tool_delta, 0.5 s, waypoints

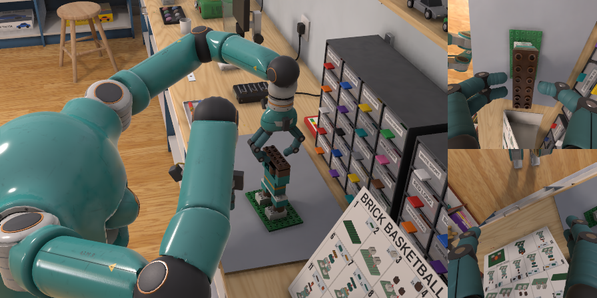R -16 677 730, 0 100 1, 18 -1 98, 126, tips 0 -75 146, 12 74 147, -12 74 147. L 123 780 1096, -3 100 -1, 94 3 35, 41, tips 0 30 130, 12 -28 131, -12 -28 131. Base. Camera 955, 0 57 82, 100 1 0

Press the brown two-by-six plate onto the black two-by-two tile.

L500500488500500500501t500500500i500500500m500500500
